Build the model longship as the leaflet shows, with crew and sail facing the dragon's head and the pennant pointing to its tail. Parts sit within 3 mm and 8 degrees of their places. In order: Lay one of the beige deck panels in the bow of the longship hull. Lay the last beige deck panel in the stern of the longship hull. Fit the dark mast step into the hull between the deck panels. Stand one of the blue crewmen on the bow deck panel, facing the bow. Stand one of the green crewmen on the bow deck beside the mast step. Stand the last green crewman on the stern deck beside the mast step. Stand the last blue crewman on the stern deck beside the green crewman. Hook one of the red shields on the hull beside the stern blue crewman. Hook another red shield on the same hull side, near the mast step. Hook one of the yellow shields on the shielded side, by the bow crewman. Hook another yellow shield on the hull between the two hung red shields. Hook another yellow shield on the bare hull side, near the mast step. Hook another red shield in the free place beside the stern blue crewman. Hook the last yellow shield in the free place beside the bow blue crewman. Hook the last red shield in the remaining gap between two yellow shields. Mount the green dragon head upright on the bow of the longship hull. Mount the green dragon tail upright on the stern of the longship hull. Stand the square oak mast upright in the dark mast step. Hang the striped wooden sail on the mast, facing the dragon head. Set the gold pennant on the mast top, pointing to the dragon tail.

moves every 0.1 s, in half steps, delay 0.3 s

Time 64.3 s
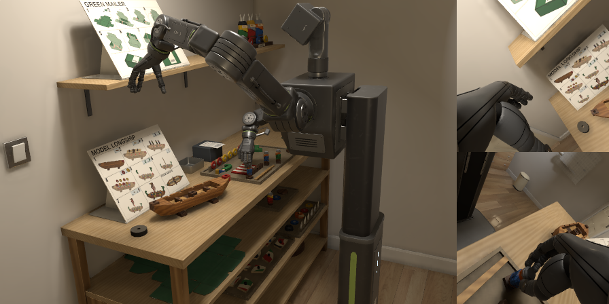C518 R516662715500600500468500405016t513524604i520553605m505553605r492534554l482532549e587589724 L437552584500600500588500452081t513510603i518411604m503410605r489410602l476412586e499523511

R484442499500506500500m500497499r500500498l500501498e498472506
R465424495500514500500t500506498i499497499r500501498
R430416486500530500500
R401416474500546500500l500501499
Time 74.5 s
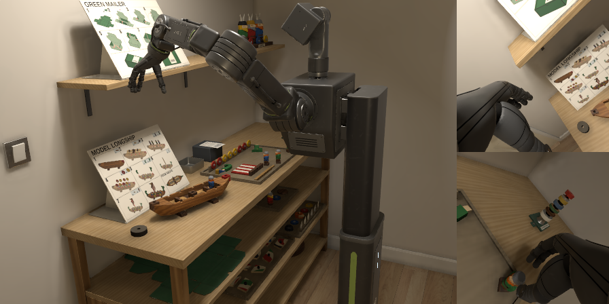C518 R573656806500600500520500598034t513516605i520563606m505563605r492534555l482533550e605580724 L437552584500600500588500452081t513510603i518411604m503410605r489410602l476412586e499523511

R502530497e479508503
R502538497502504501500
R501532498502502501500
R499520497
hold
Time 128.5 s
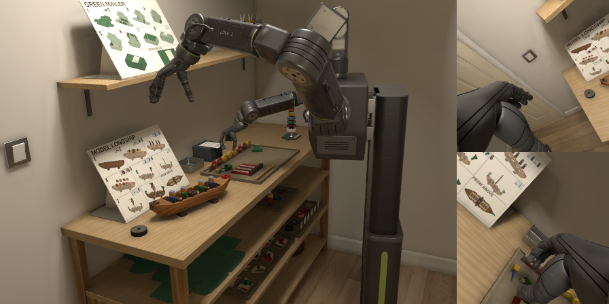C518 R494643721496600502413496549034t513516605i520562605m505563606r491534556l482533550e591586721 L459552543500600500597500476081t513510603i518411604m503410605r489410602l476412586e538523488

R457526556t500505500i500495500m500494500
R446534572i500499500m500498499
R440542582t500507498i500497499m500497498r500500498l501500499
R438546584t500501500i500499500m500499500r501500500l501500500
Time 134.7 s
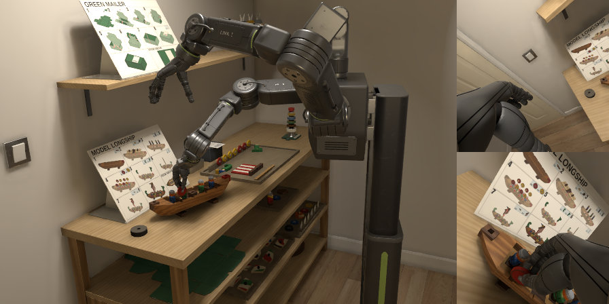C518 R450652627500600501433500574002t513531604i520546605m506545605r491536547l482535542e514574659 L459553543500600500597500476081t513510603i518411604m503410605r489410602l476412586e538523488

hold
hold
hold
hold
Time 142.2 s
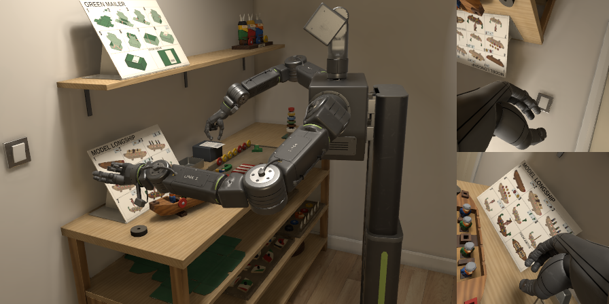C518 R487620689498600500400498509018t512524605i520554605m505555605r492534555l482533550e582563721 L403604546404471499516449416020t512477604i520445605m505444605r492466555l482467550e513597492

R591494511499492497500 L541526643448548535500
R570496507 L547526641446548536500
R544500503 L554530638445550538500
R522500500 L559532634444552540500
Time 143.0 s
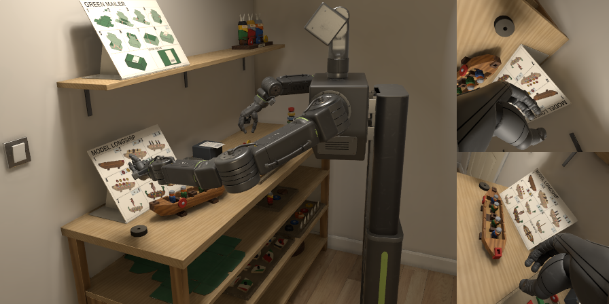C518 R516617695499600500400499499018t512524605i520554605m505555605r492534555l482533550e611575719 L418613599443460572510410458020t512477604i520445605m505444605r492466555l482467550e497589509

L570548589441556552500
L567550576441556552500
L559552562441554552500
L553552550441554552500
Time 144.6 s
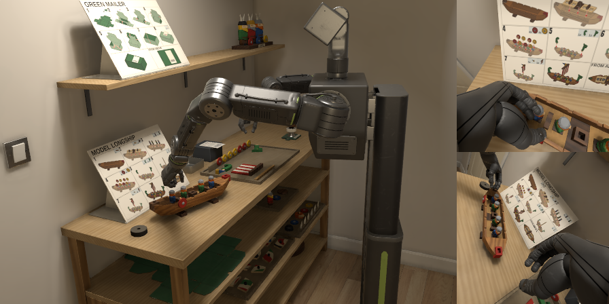C518 R516617695500600500400500499018t512524605i520554605m505555605r492534555l482533550e611575719 L444647629527587542596472496020t512477604i520445605m505444605r492466555l482467550e490556561

L469480481465522534500e497512501
L476482486473516525500e497512501
L485488490484510516500e497510501
hold
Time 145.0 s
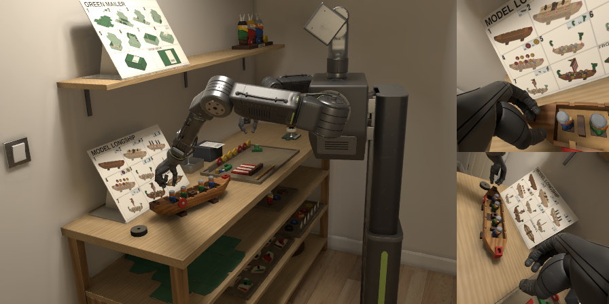C518 R516617695500600500400500499018t512524605i520554605m505555605r492534555l482533550e611575719 L437645625505599511598497481020t512477604i520445605m505444605r492466555l482467550e490557563

hold
hold
hold
hold
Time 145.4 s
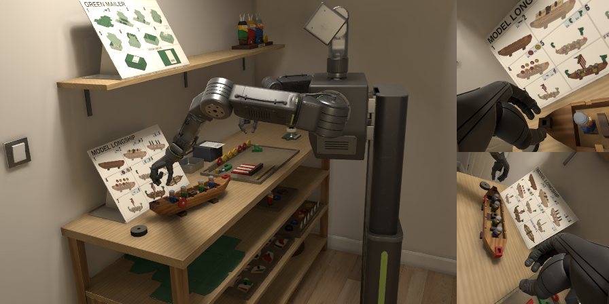C518 R516617695500600500400500499018t512524605i520554605m505555605r492534555l482533550e611575719 L434643623496600501597504475020t512477604i520445605m505444605r492466555l482467550e490558562

R502498497
R502498494 L505498496
hold
R502498494 L503498495
hold
L502498497
hold
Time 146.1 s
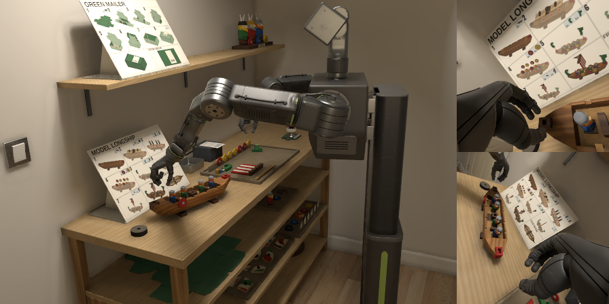C518 R516617694500600500400500499018t512524605i520554605m505555605r492534555l482533550e611575719 L434643623496600501597504475020t512477604i520445605m505444605r492466555l482467550e490557562

hold
B500497499
B500491496
B501482493
B501474490
B501467487
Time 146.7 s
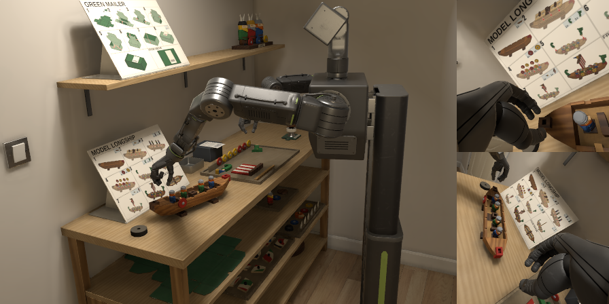C518 R517617695500600500400500500018t512524605i520554605m505555605r492534555l482533550e612575720 L435643624496600502597504475020t512477604i520445605m505444605r492466555l482467550e490557564

L504498505 B500460484
B501454482
B501449480
B501445478
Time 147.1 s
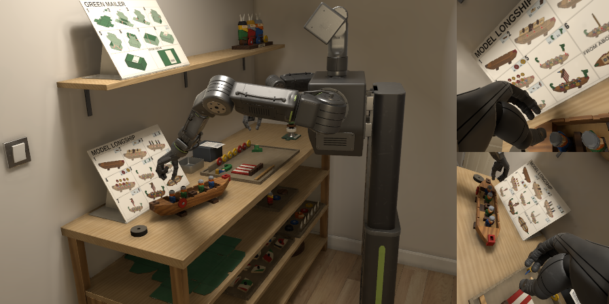C518 R524617711500600500400500503018t512524605i520554605m505555605r492534555l482533550e620575732 L439643643496600502596504471020t512477604i520445605m505444605r492466555l482467550e492557580

B501441477
B501439476
B501438476
B500437476
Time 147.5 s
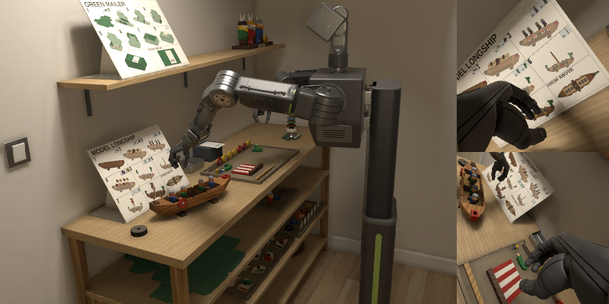C518 R537617738500600500400500509018t512524605i520554605m505555605r492534555l482533550e634575753 L448643675496600502594504465020t512477604i520445605m505444605r492466555l482467550e497557609

B500438476
B501440476
B501444477
B501448479
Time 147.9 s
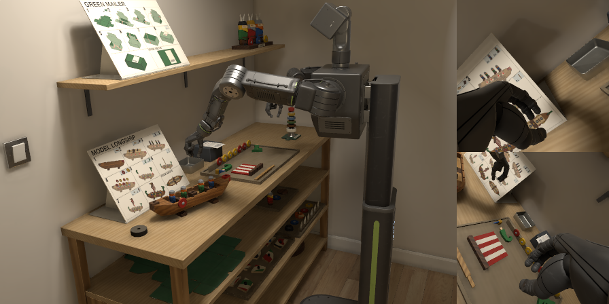C518 R555618767500600500401500516018t512524605i520554605m505555605r492534555l482533550e652575775 L461643711496600502591504459020t512477604i520445605m505444605r492466555l482467550e506557641

B501453482
B501458484
B500465486
B500473489
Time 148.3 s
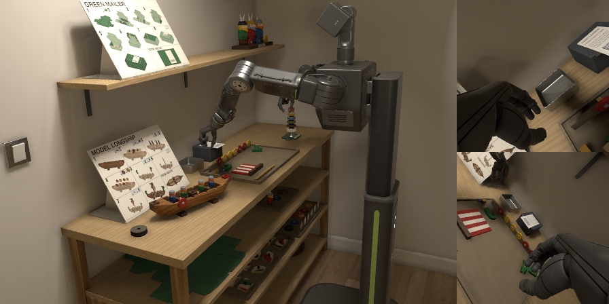C518 R571618791500600500403500523018t512524605i520554605m505555605r492534555l482533550e668575793 L474643741497600502588504453020t512477604i520445605m505444605r492466555l482467550e514557668

L502498494500500500500 B501480492
B501488495
hold
hold
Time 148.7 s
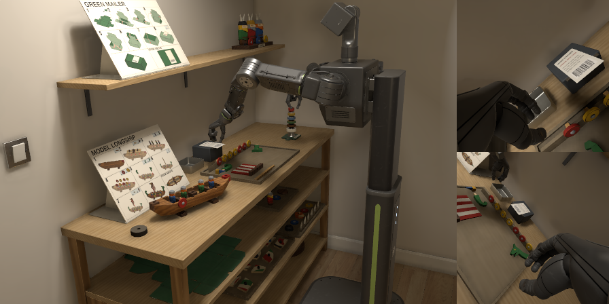C518 R581617803500600500403500526018t512524605i520554605m505555605r492534555l482533550e678575802 L483643756496600502587504450020t512477604i520445605m505444605r492466555l482467550e520557682

hold
hold
hold
hold
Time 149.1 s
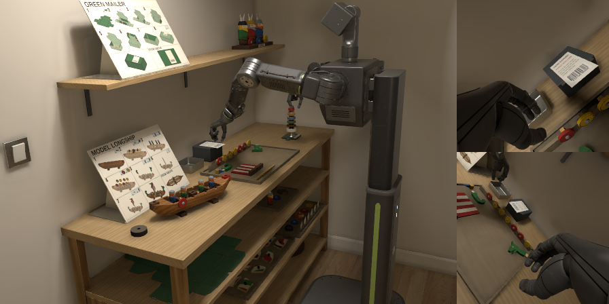C518 R581617804500600500403500526018t512524605i520554605m505555605r492534555l482533550e679575803 L483643757497600502587504450020t512477604i520445605m505444605r492466555l482467550e520557684

hold
hold
L499498494
hold
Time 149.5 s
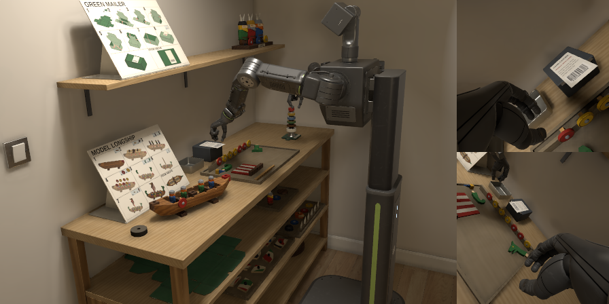C518 R582618805500600500403500526018t512524605i520554605m505555605r492534555l482533550e679575803 L483643758497600502586504450020t512477604i520445605m505444605r492466555l482467550e520557684

hold
hold
L499520497e496526502
L498544499e492554502
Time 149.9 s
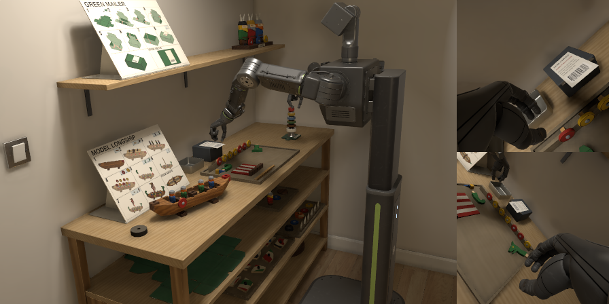C518 R581617804500600500403500526018t512524605i520554605m505555605r492534555l482533550e679575803 L483643758497600502587504450020t512477604i520445605m505444605r492466555l482467550e520557684

L496568499500498500500e491580496
Re497502501 L494576498e492592497
L494570498e498584496
L497554498502498501500e501568496
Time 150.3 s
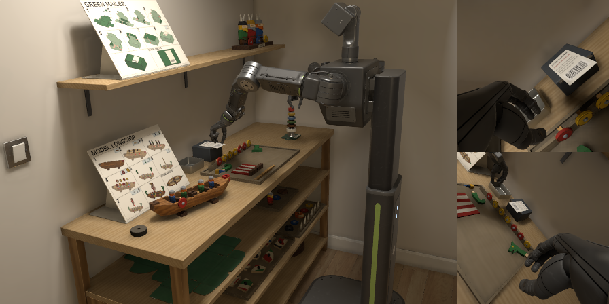C518 R581617804500600500403500526018t512524605i520554605m505555605r492534555l482533550e679575803 L483649758497600502587504450020t512477604i520445605m505444605r492466555l482467550e519564684

L499532497e501548496
L501514496e501522498
Le501510503
hold
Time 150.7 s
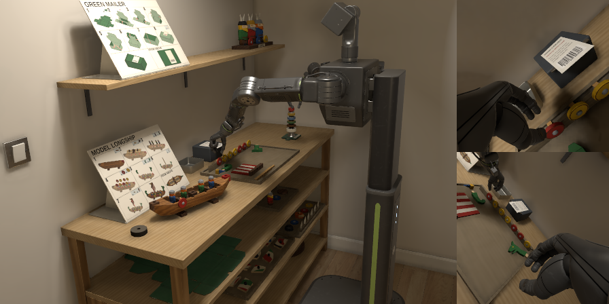C518 R581617804500600500403500526018t512524605i520554605m505555605r492534555l482533550e679576803 L482660758497600502587504451020t512477604i520445605m505444605r492466555l482467550e519576683

hold
L503514499e503524502
L504528501e506540502
L504536498e507548500
L502532497e508538503
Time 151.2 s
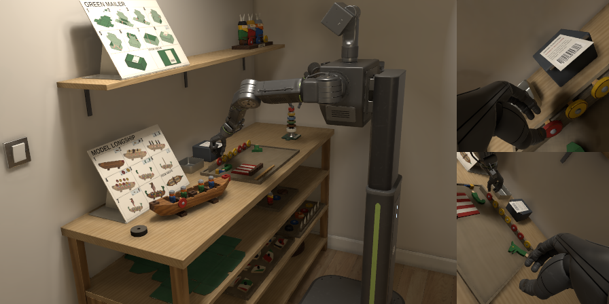C518 R581617804500600500403500526018t512524605i520554605m505555605r492534555l482533550e679576803 L482661758497600502587504451020t512477604i520445605m505444605r492466555l482467550e519578683

L501520496e505528503
L502510497
hold
hold
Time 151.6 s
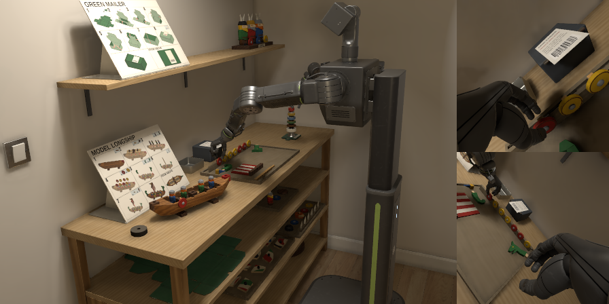C518 R581617804500600500403500526018t512524605i520554605m505555605r492534555l482533550e679576803 L482667758497600502587504451020t512477604i520445605m505444605r492466555l482467550e520584683

Lt500497500i500502500m500503500
Lt500495500i500504500m500505500
Lm500505500
Lt500496500i500504500m500505500
Lt500496500i500504500m500505500
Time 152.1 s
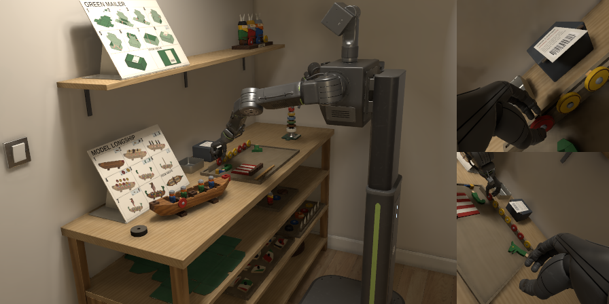C518 R581617804500600500403500526018t512524605i520554605m505555605r492534555l482533550e679576803 L482667758496600502587504451018t512476604i520446605m505446605r492466555l482467550e520585682

Lt500496500i500504500m500505500
Lt500496500i500504500m500505500
Lt500496500i500505500m500501500
Lt500501500i500505500
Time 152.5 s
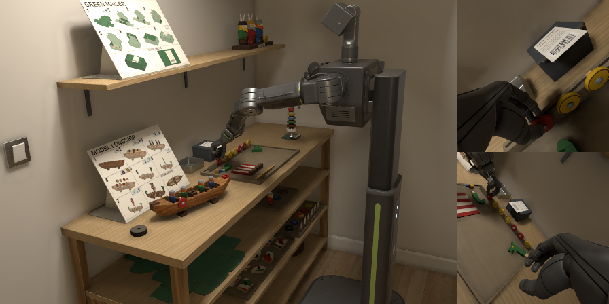C518 R581617804500600500403500526018t512524605i520554605m505555605r492534555l482533550e679576803 L482667758496600502587504451006t512471604i520451605m505452605r492466555l482467550e520585682

Lt500497499i499501500m500503499
Lt501492498i499502499m499506498r500500499l500500499
Lt502487496i498504498m499507497r500500497l500500498
L502496497t502486495i499505497l501500498
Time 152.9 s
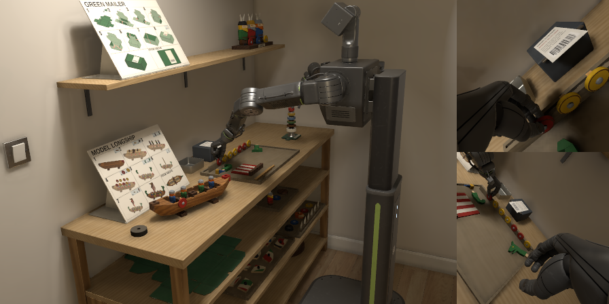C518 R581617804500600500403500526018t512524605i520554605m505555605r492534555l482533550e679576803 L482667758496600502587504451004t512470605i521454606m506453606r492466555l482467550e520585682

L502484497t501487495l501500498e496498495
L501464496501498498500t501488496m500507497r500500498l501499498e490494483
L499434494502496497500t501489496m500507496r500500498
L499412487504492491500r500500498l500500498
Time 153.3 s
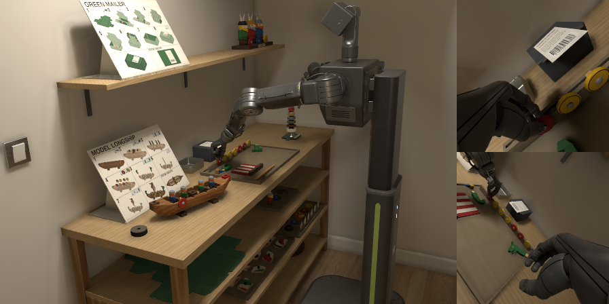C518 R581617804500600500403500526018t512524605i520554605m505555605r492534555l482533550e679576803 L482667758496600502587504451002t513468604i520454605m505454606r492466553l482467548e520585682

L494404469514480473500
L492408451524464454500r500500498l500500498
L488422436533450440500
L488438429538444434500
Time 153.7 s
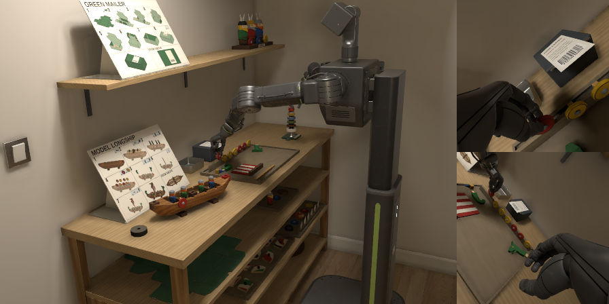C518 R581617804500600500403500526018t512524605i520554605m505555605r492534555l482533550e679576803 L482656757500600504589502454002t513468604i520454605m506455605r492466551l482467546e516578676

L489454427538442434500r500499498l500499499
L492466427538440434500
L493474428537438435500
L493478428537436435500
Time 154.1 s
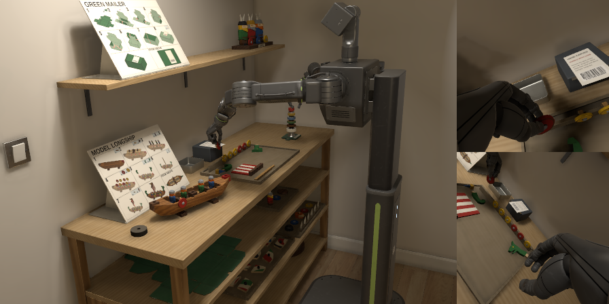C518 R581617804500600500403500526018t512524605i520554605m505555605r492534555l482533550e679576803 L481643748529592526595477479002t513468604i520454605m506455605r492466549l482466544e510575659

L495482429537434438500
L495484429537434438500r499499499l500499499
L498488431536434440500
L498490431536434440500
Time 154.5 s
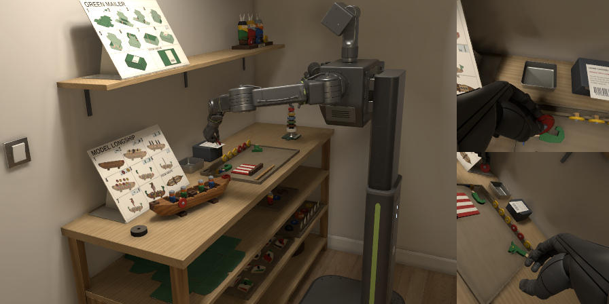C518 R581617804500600500403500526018t512524605i520554605m505555605r492534555l482533550e679576803 L480637737544568559583444504002t513468604i520454605m506455605r492465548l482466543e510578641

L502490433535432441500
L502490433534432443500e526510419
L503492435534432443500e529504421
L505494436534432443500e530498426
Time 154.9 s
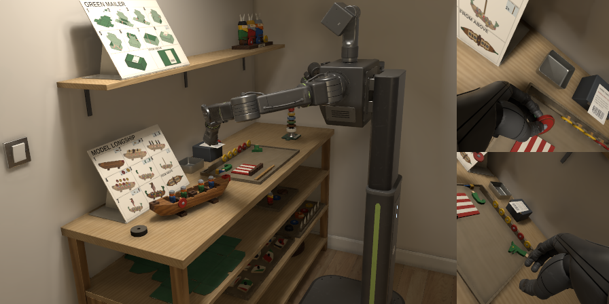C518 R581617804500600500403500526018t512524605i520554605m505555605r492534555l482533550e679576803 L479634726533538587552416516002t513468604i520454605m506455605r491464547l482465543e513581625

L505494438534432443500e534498429
L506496441533432445500
L506496441533430445500
L506496444533430445500
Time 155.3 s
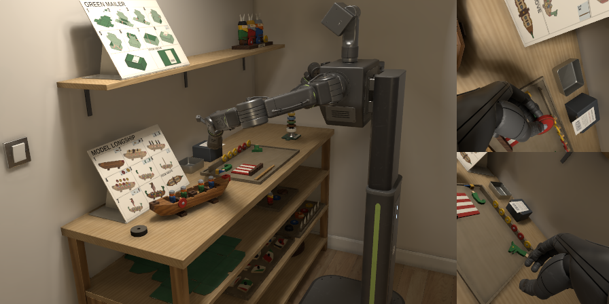C518 R581617804500600500403500526018t512524605i520554605m505555605r492534555l482533550e679576803 L478632716501512599514402512002t513468604i520454605m506455605r491464547l482465542e518581612

L506494444533432445500
L506496448531436446500
L508496450531436446500e536516457
L506496451533434445500
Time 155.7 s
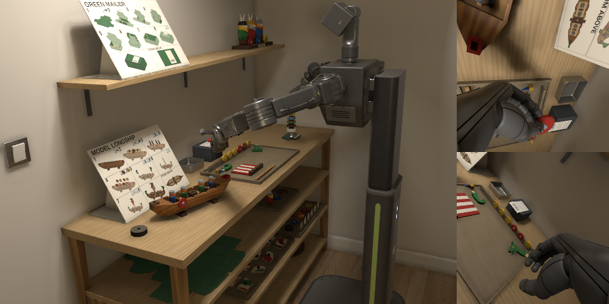C518 R581617804500600500403500526018t512524605i520554605m505555605r492534555l482533550e679576803 L477631705461499592480402491002t513468604i520454605m506455605r491464547l482465542e524579602

L504496447533430445500
L501494445533428445500
L498496446534428443500
L497496447534428443500
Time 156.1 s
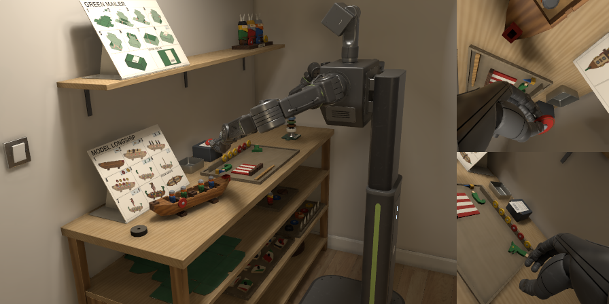C518 R581617804500600500403500526018t512524605i520554605m505555605r492534555l482533550e679576803 L477631696429502570460417461002t513468604i520454605m506455605r491464547l482465542e530583595

L497496447534430443500
L497496447534430443500
L495498446535430441500
L495500446535430441500
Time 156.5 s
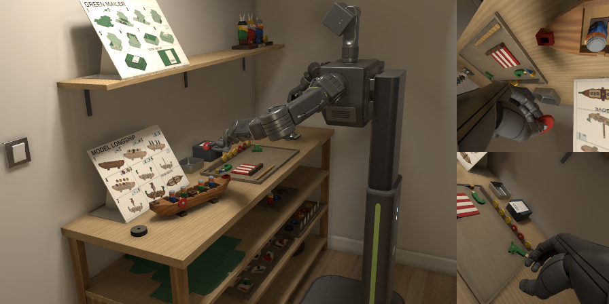C518 R581617804500600500403500526018t512524605i520554605m505555605r492534555l482533550e679576803 L476631686409520537459442430002t513468604i520454605m506455605r491464547l482465542e536585590

L494504445535432441500
L492504444535432441500
L490506443535432441500
L490508443535434441500
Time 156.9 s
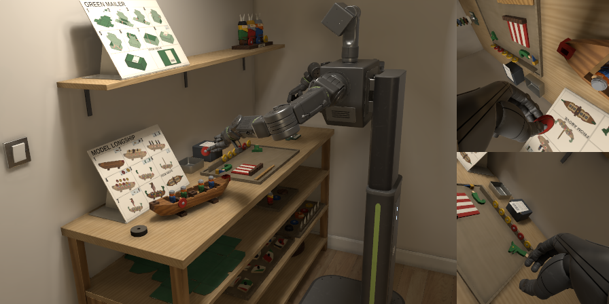C518 R581617804500600500403500526018t512524605i520554605m505555605r492534555l482533550e679576803 L475632675412547505479470407002t513468604i520454605m506455605r491464547l482465542e538582587

L491510448530442448500
L493510454526452455500
L493510461521458461500e509500494
L492514458524458461500e514522493
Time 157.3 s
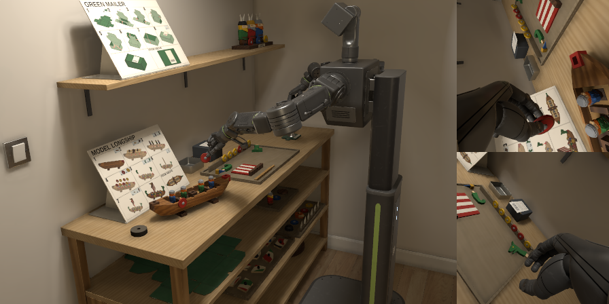C518 R581617804500600500403500526018t512524605i520554605m505555605r492534555l482533550e679576803 L474634665436576487512493401002t513468604i520454605m506455605r491464547l482465542e539579585

L492522451527450453500e523548491
L490532443531446446500e526562494
L490542440534446446500e524566500
L490554447529454454500t500488495i499504499r500499500e523572506
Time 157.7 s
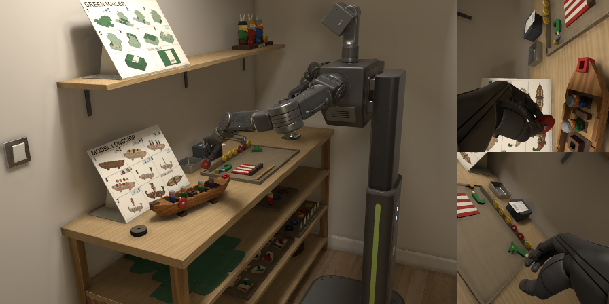C518 R581617804500600500403500526018t512524605i520554605m505555605r492534555l482533550e679576803 L473637658462591486537501407002t513468604i520454605m506455605r491464547l482465542e541581584

L493568464520468467500e518572512
L497570479510482482500e510564517
L500562493504492493500
L501544498
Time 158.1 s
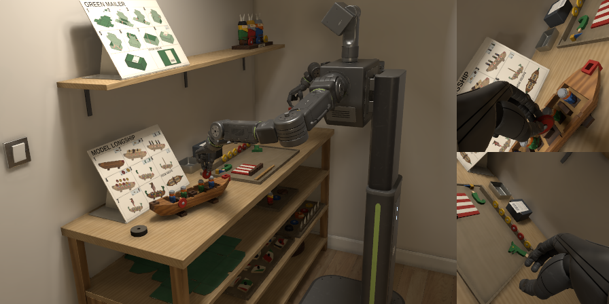C518 R581617804500600500403500526018t512524605i520554605m505555605r492534555l482533550e679576803 L472645649495600497564501423002t513468604i520453605m506455605r491464547l482465542e545593585

hold
L503508499
L503500499500500500500
hold
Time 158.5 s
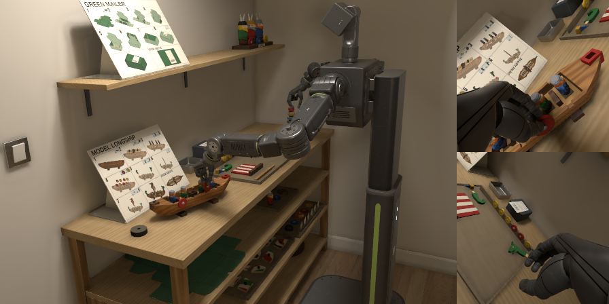C518 R581617804500600500403500526018t512524605i520554605m505555605r492534555l482533550e679576803 L472656647500600500568500427002t513468604i520453605m506454605r491464547l482465542e547600587

hold
L500500500506504499500
L497502501512506496500
L494504501518508495500
L493504500518508495500
